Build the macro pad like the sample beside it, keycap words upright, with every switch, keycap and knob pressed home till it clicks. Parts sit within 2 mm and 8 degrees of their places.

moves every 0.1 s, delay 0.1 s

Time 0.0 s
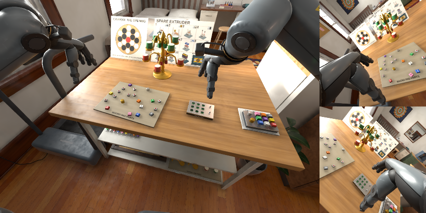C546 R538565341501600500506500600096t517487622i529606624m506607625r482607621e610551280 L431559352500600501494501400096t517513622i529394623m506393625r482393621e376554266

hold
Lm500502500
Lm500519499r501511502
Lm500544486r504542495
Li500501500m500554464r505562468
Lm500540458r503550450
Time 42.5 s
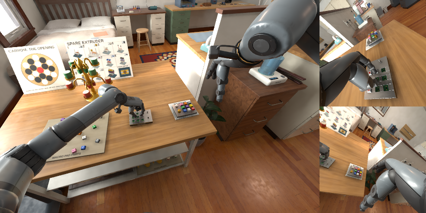C546 R544564337501600500506500600096t517487622i529606624m506607625r482607621e615551274 L467639371504600500415504448007t516472624i525440624m506456575r487460567e401592282

L500495500i501484503
L502490501
L501485500i501488502
L492483496500499500500i500502500
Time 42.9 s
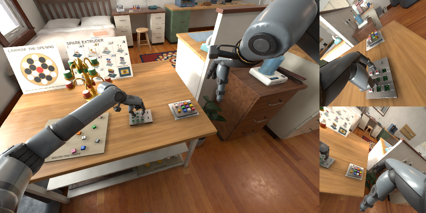C546 R544565336501600500506500600096t517487622i529606623m506607625r482607621e615551273 L467635370504600499415503448015t516472624i526425627m506456575r487460567e400590282

L481483492500498500500i499509498
L467486486501497500500i499510498
L457489482500496500500
R499500500 L452493480500495500500e469484468
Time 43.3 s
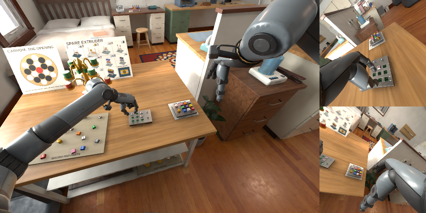C546 R544564336501600500506500600096t517487622i529606624m506607625r482607621e615551273 L454629364504600500417503444010t516472624i525435625m506456575r487460567e390587273

L451495480500495500500i500501500
R501500500 L452497480500496500500
L452498480500496500500
L452499480499495500500
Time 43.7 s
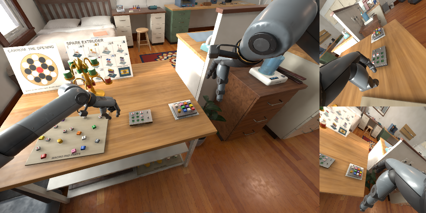C546 R544564337501600500506500600096t517487622i529606624m506607625r482607621e615551273 L433627355504600501421504438010t516472624i525436625m506456575r487460567e379579258

L452499480499495500500
L452500480500496500500
L451501480500496500500
L451502479500495500500
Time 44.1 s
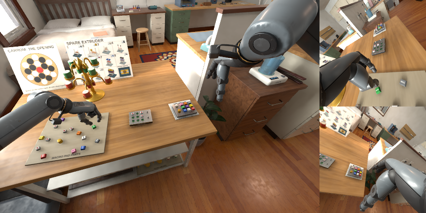C546 R544564337501600500506500600096t517487622i529606624m506607625r482607621e615551273 L411627346504600501426504433009t516472624i525436625m506456575r487460567e374572244

L452502479500495500500
L452502480499496500500
L452503480499496500500
L452504480500495500500
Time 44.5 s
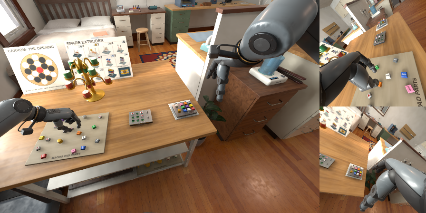C546 R544564337501600500506500600096t517487622i529606623m506607625r482607621e615551273 L390628337505600502431505428009t516472624i525436625m506456575r487460567e373570233

L452505479500495500500
L452506479499495500500
L453506480499496500500
L453507480500496501500e501501493
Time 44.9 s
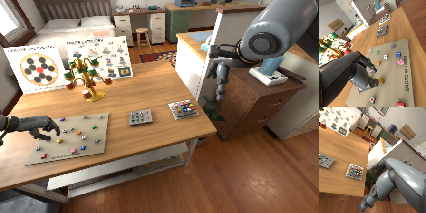C546 R544564337501600500506500600096t517487622i529606624m506607625r482607621e615551273 L369630328505600502436505423009t516472624i525436625m506456575r487460567e374572227

L455510481500496501500e501501495
L463512484500496500500e501503499
L474513489500497500500
L486513494
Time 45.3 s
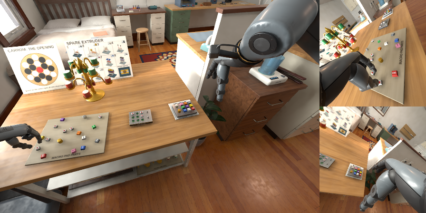C546 R544564337501600500506500600096t517487622i529606624m506607625r482607621e615551273 L353635322505600503441505420009t516472624i525436625m506456575r487460567e374573226

L496512498
L500506500
hold
hold
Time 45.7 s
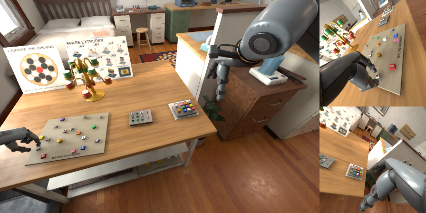C546 R544564337501600500506500600096t517487622i529606624m506607625r482607621e615551273 L351638321504600503441505420009t516472624i525436625m506456575r487460567e375575226

hold
hold
L502504503
L504509505500501500500
L503510503
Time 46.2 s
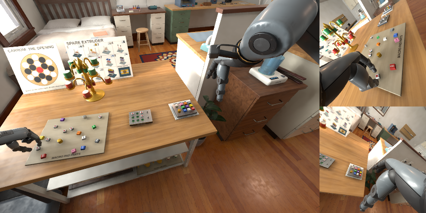C546 R544564337501600500506500600096t517487622i529606624m506607625r482607621e615551273 L352640322504600503440505420009t516472624i525436625m506456575r487460567e375575227

L502509501
hold
hold
L500501500
